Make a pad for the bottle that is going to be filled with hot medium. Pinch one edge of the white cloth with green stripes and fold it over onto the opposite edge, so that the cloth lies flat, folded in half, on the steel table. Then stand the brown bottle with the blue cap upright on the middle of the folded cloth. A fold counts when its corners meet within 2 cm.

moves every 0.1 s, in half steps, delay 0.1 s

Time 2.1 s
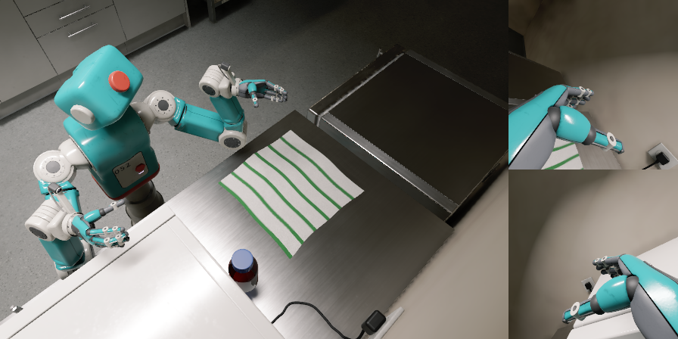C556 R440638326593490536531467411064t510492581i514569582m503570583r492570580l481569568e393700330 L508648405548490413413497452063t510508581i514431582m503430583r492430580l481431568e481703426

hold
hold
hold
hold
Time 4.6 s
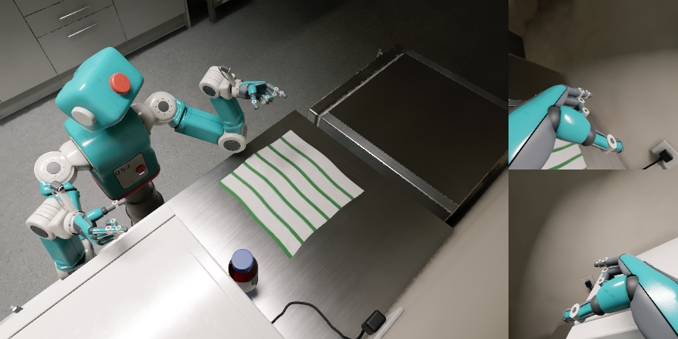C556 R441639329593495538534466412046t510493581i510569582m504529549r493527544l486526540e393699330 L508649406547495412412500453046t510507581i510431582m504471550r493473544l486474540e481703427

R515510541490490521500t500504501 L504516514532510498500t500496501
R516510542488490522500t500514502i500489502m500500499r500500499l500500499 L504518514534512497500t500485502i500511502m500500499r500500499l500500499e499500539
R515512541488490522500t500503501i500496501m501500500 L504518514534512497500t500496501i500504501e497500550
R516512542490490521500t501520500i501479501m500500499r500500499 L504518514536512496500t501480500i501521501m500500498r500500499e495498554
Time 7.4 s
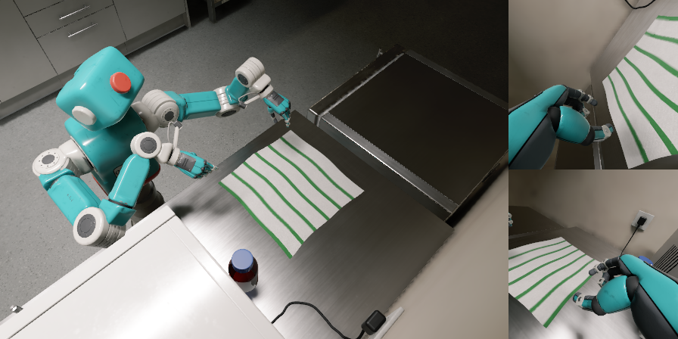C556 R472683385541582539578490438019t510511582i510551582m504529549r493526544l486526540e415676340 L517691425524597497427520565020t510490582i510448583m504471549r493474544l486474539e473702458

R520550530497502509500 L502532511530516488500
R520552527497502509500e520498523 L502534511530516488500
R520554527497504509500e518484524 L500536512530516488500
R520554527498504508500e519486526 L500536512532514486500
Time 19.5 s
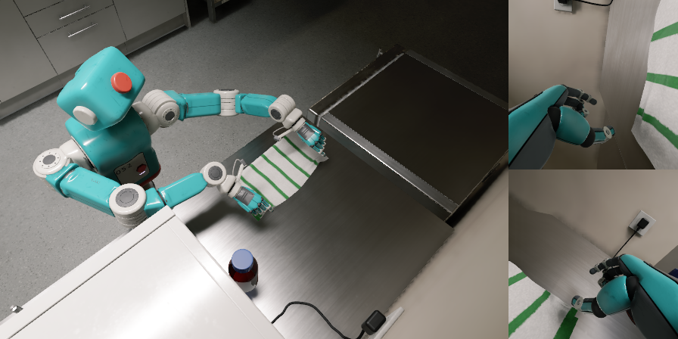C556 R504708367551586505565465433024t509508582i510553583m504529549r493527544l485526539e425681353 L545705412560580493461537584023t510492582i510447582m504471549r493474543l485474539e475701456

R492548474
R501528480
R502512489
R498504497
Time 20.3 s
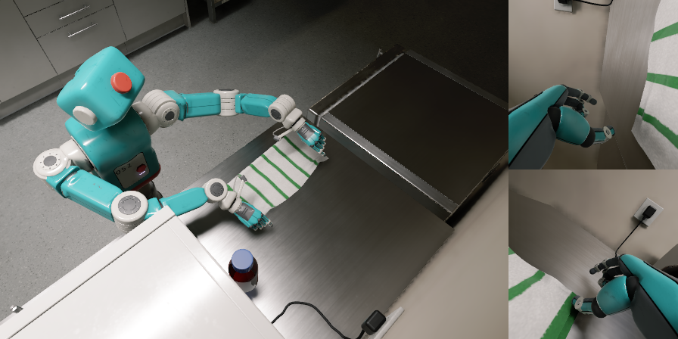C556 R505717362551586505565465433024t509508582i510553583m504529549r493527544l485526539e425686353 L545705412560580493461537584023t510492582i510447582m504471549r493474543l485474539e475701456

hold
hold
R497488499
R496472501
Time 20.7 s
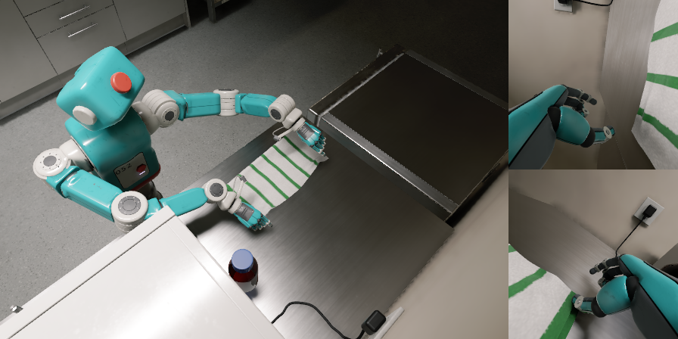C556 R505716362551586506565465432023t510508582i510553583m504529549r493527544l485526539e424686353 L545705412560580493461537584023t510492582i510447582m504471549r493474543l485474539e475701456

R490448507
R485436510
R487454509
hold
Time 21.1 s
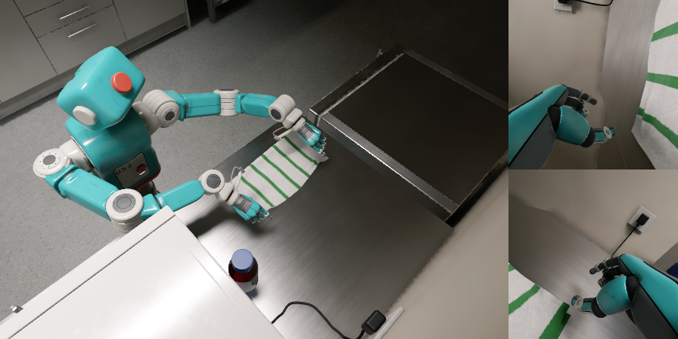C556 R503706364551586505565465432024t510508582i510553583m504529549r493527544l485526539e424680351 L544705412560580493461537584023t510492582i510447582m504471549r493474543l485474539e475701456

hold
hold
Li500499501m500500501
Lt500504501i501495501m499499508r500500503l501500501
Lt500509501i502489501m499490523r500499516l501502510
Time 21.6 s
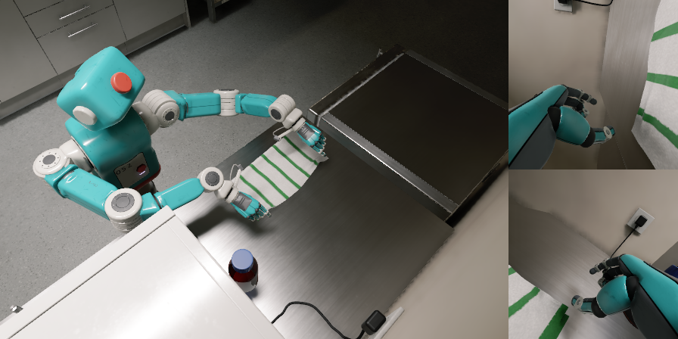C556 R503706364551586505565465432024t510508582i510553583m504529549r493527544l485526539e424680351 L545705412560580493461537584025t510493582i510445583m504472551r493474544l486474539e475701456

Lt500513499i503487499m498476530r498482533l500493526
Lt500512498i503490498m499462524r497460532l496472530
Lm499471512r498461519l495458518
Lm500481502r501476504l496465503
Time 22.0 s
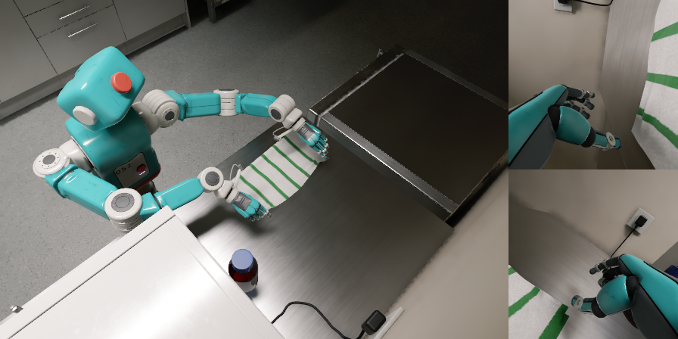C556 R503706364551586505565465432024t510508582i510553583m504529549r493527544l485526539e424680351 L545705412560580493461537584061t510507581i513434583m502438583r491441581l483450572e475701456

Lm500492499r501489499l499483496
Lr501494499l500493497
R493498500t500501500 L492496495498500504500t500498501i500499500m500501500r500498500l500498499
R487496502 L486492485495498510500m500502500
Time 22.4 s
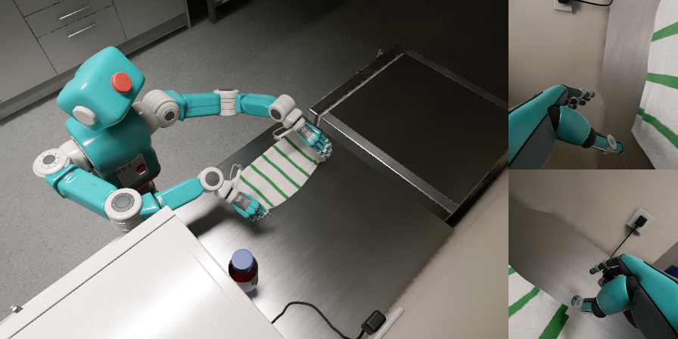C556 R503706364551586506565465433024t510508582i510553583m504529549r493527544l485526539e424680351 L544705411559581492460537584063t510508581i514433583m502431583r492431580l482432568e475700456

R481492503 L478486474490496518500i500499500m500501500
R474490505 L470480462484496527500
R471490507 L464476452482496531500i500499500
R470490505 L461472447483496533500t500501500
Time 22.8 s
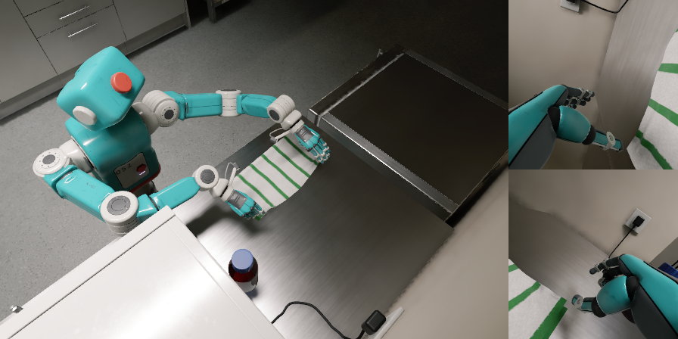C556 R498704365551586506565465432023t510509582i510553583m504529549r493527544l485526539e422679348 L538701402541590484450537578063t510506582i514432583m502432583r492432581l482432568e478698453

R468490506 L459472445481494534500i500499500m500499500r500499500
R467490507 L457470442481494534500
R467490507 L456468436483494533500i500499500l500499500
R467488507e488502486 L453466432483494533500
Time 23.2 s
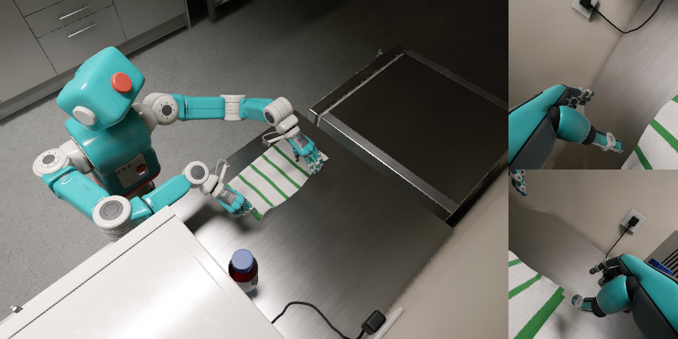C556 R493703366551586505565465433023t510509582i510553583m504529549r493527544l485526539e419677344 L530696390522594475439533572063t510507582i514432582m502431583r492431580l482432568e482697445

R465488509 L450466427481494534500t500501500i500499500m500499500r500499500
R462488508 L448464424481494534500
R461488509 L447464422483492533500
R461486509 L446464421485492531500
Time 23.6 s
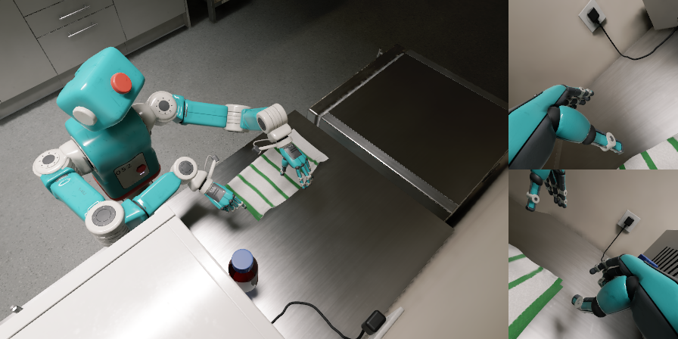C556 R484700368552586506565465432023t510509582i510553583m504529549r493527544l485526539e416677341 L518688372498593463427524564063t510508581i514431582m502430583r492430580l482433568e484696432

R459486510 L445464419485490531500
R456486510 L444464417485490531500
R454486511 L444466417484490530500
R452484510 L444468417485488529500
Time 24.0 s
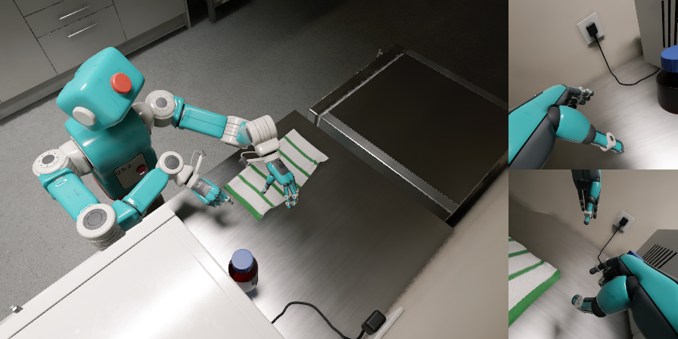C556 R477698370551586506565465433023t510509582i510553583m504529549r493527544l485526539e414675338 L508681356482587453420515558063t510508581i514431582m502430583r492430580l482433568e484692416

R448482512 L444472417484486527500
R439480513 L445478416484484527500
R438478514 L452488426485484524500
R444480513e483470492 L463500448488484518500
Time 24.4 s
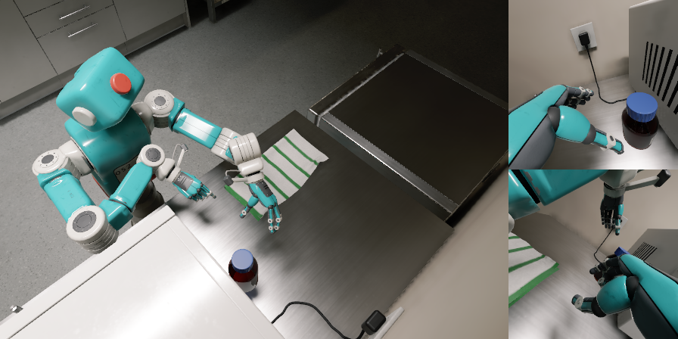C556 R464693372552585506565465432023t510509582i510553583m504529549r493527544l485526539e411672336 L496676336472575441411503546063t510508581i514431582m502430583r492430580l482433568e479689402

R459486510e485470495 L479506471490488511500
hold
L497500499
R498498501
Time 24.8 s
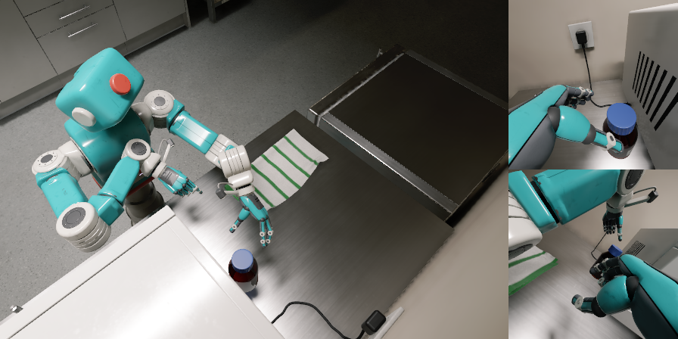C556 R460692373551586506565465432023t510509582i510553583m504529549r493527544l485526539e409667336 L495677334471572437409501542063t510508581i514431582m502430583r492430580l482433568e477690400

hold
L492508495
L489526483
L486536475
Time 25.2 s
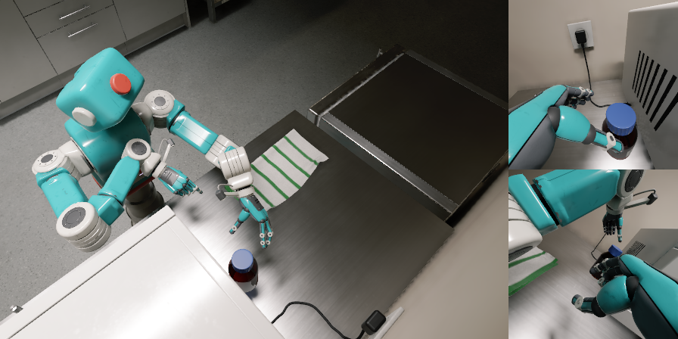C556 R460692373551586506565465432023t510509582i510553583m504529549r493527544l485526539e409667336 L494680332471572437409501542063t510508581i514431582m502430583r492430580l482433568e476692399

L486540471
L485536474
L486528478
L490516488
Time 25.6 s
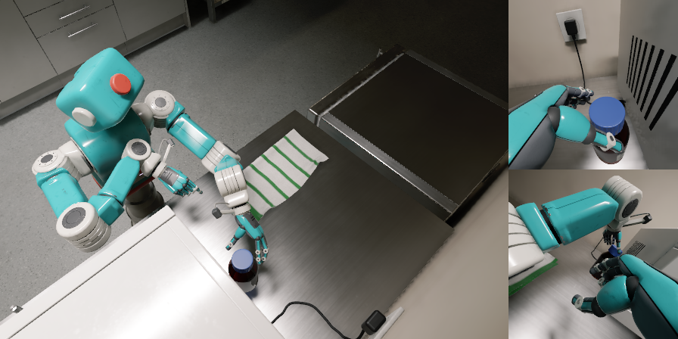C556 R460692373551586506565465432023t510509582i510553583m504529549r493527544l485526539e409667336 L491688326471572437409501542063t510508581i514431582m502430583r492430580l482433568e474695397

L494508494
hold
hold
Lt500494501i500504501m500505500r500505500l500504502
hold
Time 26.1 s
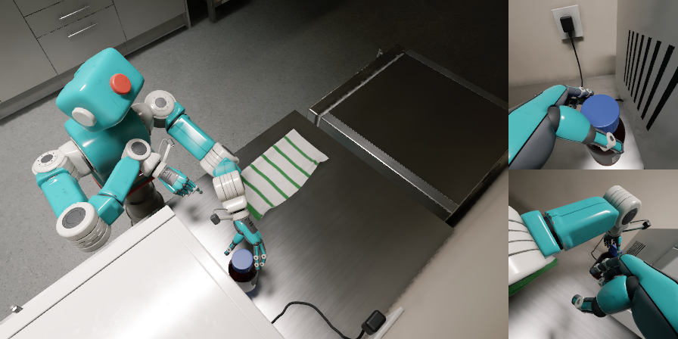C556 R460692373551586506565465432023t510509582i510553583m504529549r493527544l485526539e409667336 L491689325471572437409501542063t510508581i514431582m502430583r492430580l482433568e473696397

Li500506500m500505500r500504500l500504502
Lt500497500m500505500r500504500l500505502
Li500503500m500505500r500504500l500505502
Li500505500m500505500r500504500l500505501
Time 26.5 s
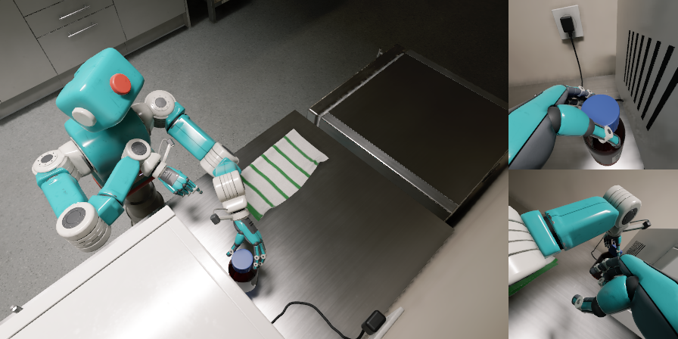C556 R460692373551586506565465432023t510509582i510553583m504529549r493527544l485526539e409667336 L491688325471572437409501542053t510501583i514438583m502437583r492436580l482439571e473696397

Lt500499499m500505500r500504500l500505500
Lt500496500i500504500m500505500r500504500l500504500
Lt500495500i500504500m500505500r500504500l500504500
Lt500495500i500504500m501500500r500505500l500505500
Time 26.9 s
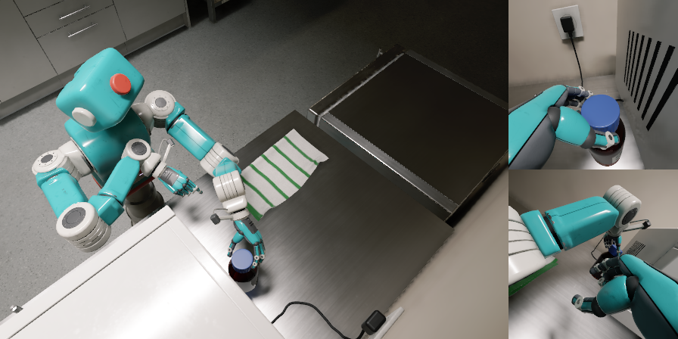C556 R460692373551586506565465432023t510509582i510553583m504529549r493527544l485526539e409667336 L491688325471572437409501542046t510498582i514443583m502443583r492441580l482446572e473696397

Lt500496500i500504500m500499500r500505500
Lt501493500i500503500m500502500r500506500l500499500
Lt501479498i500510499m500507499l500498500
Lt503467492i500518497m500511498
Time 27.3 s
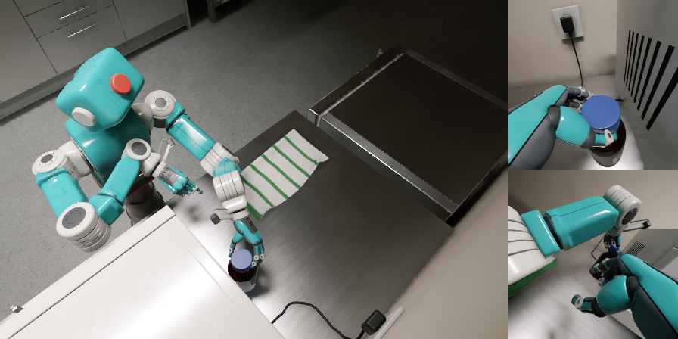C556 R460692373551586506565465432023t510509582i510553583m504529549r493527544l485526539e409667336 L491688325471572437409501542042t510496582i514444583m503443583r492447580l482448572e473696397

L497494502t503464489i500520496m500511498r500505499
L497486502t503464488i500521495m500512497r500506499l500502500
L497474502m501513497e507476500
L498460504i499522495e509464499
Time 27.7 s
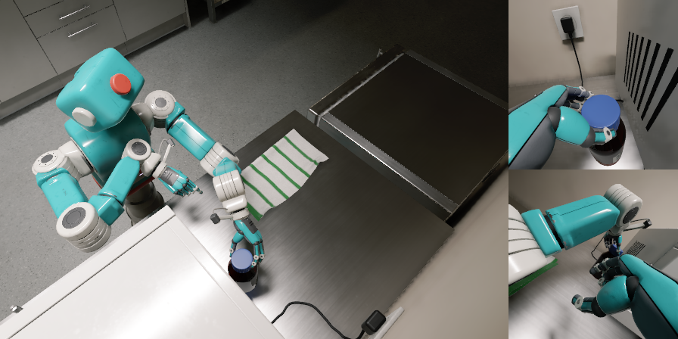C556 R460692373551586506565465432023t510509582i510553583m504529549r493527544l485526539e409667336 L491687325471572437409501542039t510494582i514445583m502444582r492448580l482449572e474694397

R497500502 L498462504e503470493
L497478502e499484496
hold
Lt505466488i499523495m500510498r500503500
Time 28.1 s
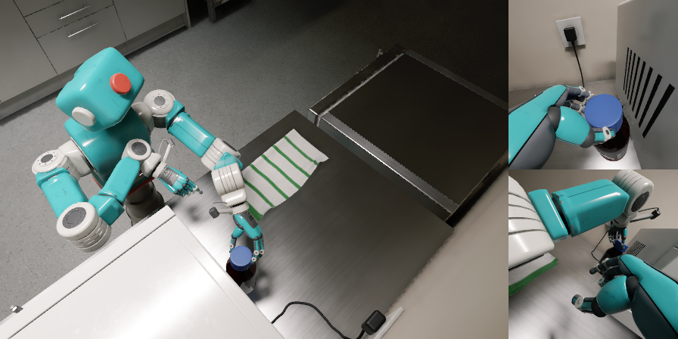C556 R460692373551586506565465432023t510509582i510553583m504529549r493527544l485526539e409667336 L491681325471572437409501542038t508493582i514444583m503446582r492452580l482450572e475690396

hold
Lr501500500
Li500524494r500498500
hold
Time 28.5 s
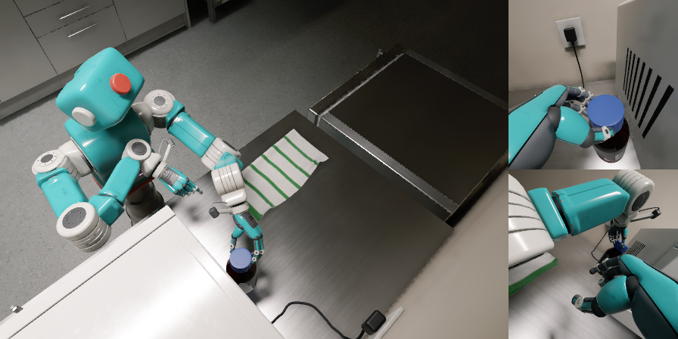C556 R460692373551586506565465432023t510509582i510553583m504529549r493527544l485526539e409667336 L491681325471572437409501542037t509492582i513444583m502446582r492453580l482450572e475690396

Lr500501500
hold
hold
hold
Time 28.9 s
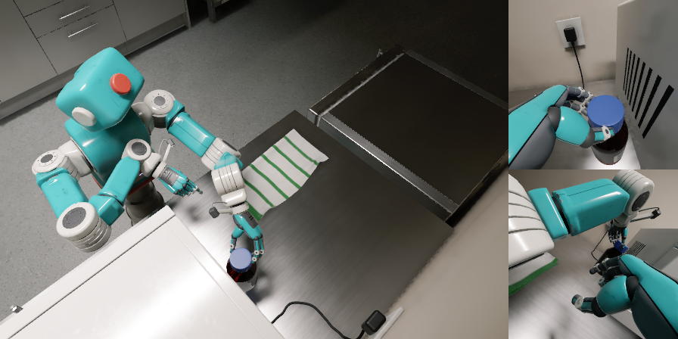C556 R460692373551586506565465432023t510509582i510553583m504529549r493527544l485526539e409667336 L491681325471572437409501542037t509492582i512444583m502446582r492453580l482450572e475690396

hold
L504494524500496500500
L510490548498494501500
L517486570498492501500t505467488r500499500
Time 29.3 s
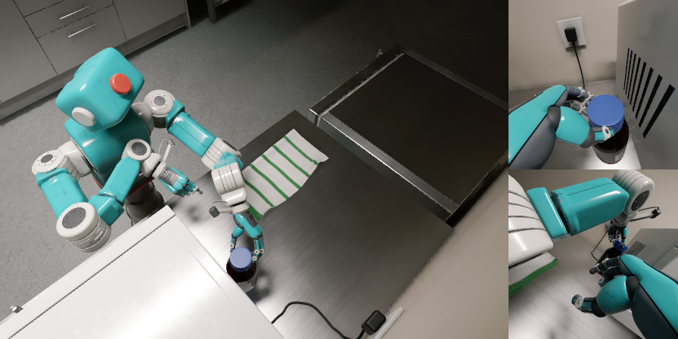C556 R460692373551586506565465432023t510509582i510553583m504529549r493527544l485526539e409667336 L493681330473572436408501540037t509492582i512444583m502446582r492453580l482450572e476691399

L521482584500490500500
L524482592500488500500
L525484593500490500500r500501500
L524484592500490500500
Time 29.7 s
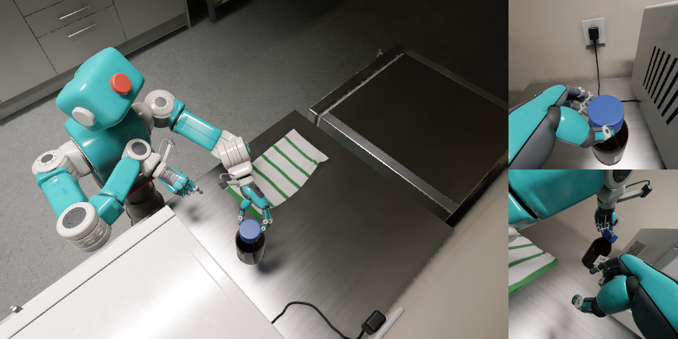C556 R460692373551586506565465432023t510509582i510553583m504529549r493527544l485526539e409667336 L498678346477572434406501534037t509492582i512444583m502446582r492452580l482450572e482694411

L522484593500490500500
L521486591500490500500
L521490591502490499500
L522494593502490499500
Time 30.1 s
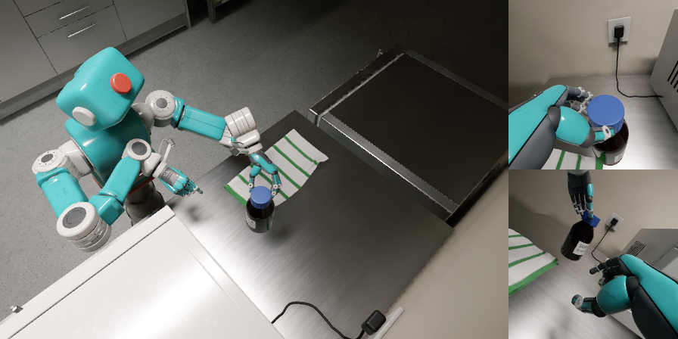C556 R460692373551586506565465432023t510509582i510553583m504529549r493527544l485526539e409667336 L503675365482572433404501527037t509492582i512444583m502446582r492453580l482450572e484695424

L524498592500490500500e501504571
L524504592500488500500e495500587
L521508591500488500500e487504583
L520518589500488500500r500499500
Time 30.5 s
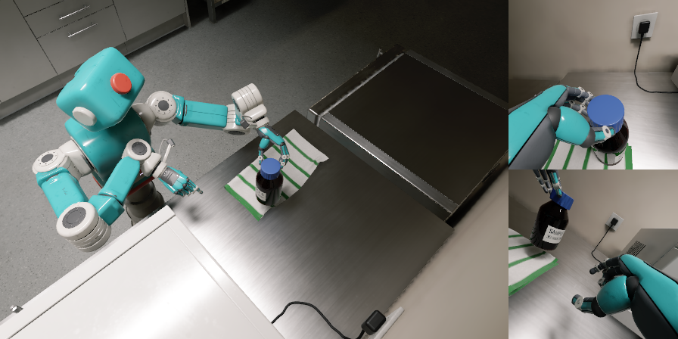C556 R460692373551586506565465432023t510509582i510553583m504529549r493527544l485526539e409667336 L509676385488572432402501519037t509492582i512444583m502446582r492453580l482450572e483696441

L519528583500488500500
L516536568500490500500
L512540552t504467488r500501500
L509538535
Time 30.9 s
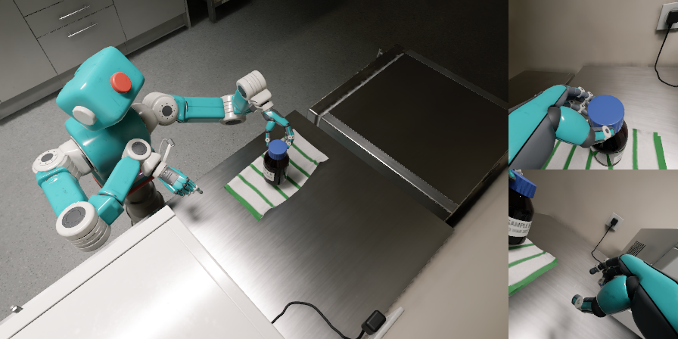C556 R460692373551586506565465432023t510509582i510553583m504529549r493527544l485526539e409667336 L514684402492572431401500511037t509492582i512444583m502446582r492452580l482450572e477703449

L503530522
L499514510
L497504502
Lt502467489i501524495m500509499r500498500
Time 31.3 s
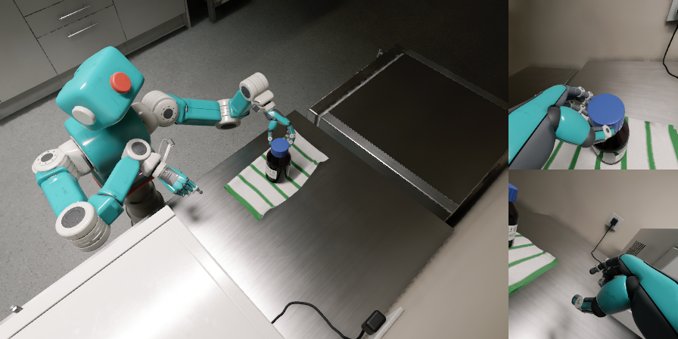C556 R460692373551586506565465432023t510509582i510553583m504529549r493527544l485526539e409667336 L515687405493572431401501511037t511492582i513444583m503446582r492453580l482450572e475707449

hold
L497504499t501474493i500518497m500507499r500499500
Lt500491499i499506500m500502500r500501500
Lt500501500i498499500m500499500r500501500l500499500
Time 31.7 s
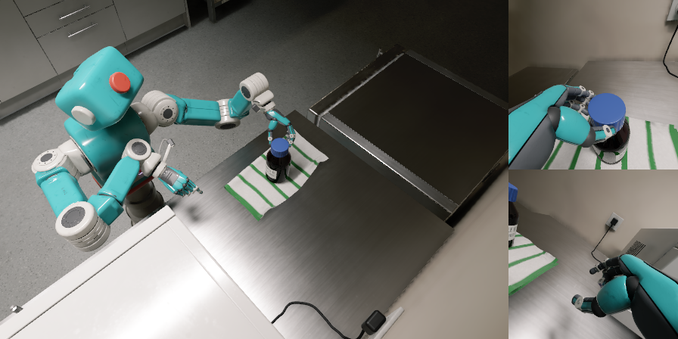C556 R460692373551586506565465432023t510509582i510553583m504529549r493527544l485526539e409667336 L515688405493572431401501511038t511493582i515443583m503446583r492452580l482450572e475707449

Lt499503500i498497500m500497500r500498500l500496500
Lt499504500i498495500m500495500r500495500
Lt498515498i500489499m500487500r500483500l500486497
Lt499511499i501492500m500491500r500484500
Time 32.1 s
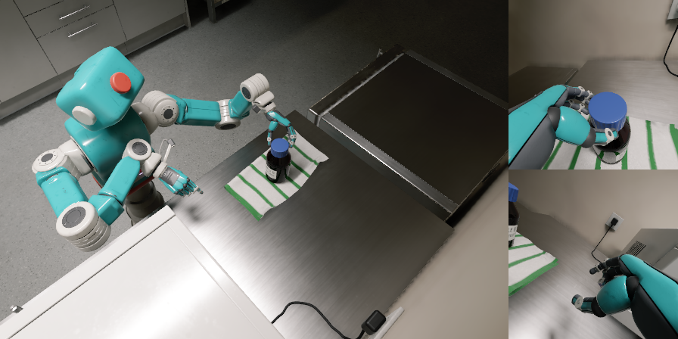C556 R460692373551586506565465432023t510509582i510553583m504529549r493527544l485526539e409667336 L515688405493572431401500511051t511499582i513437583m503440583r492446580l482443572e475707449

Lt499506500i501498500
L497496502t500503500i501498500m500495500r500492500l500495497
L498486511
L500474522
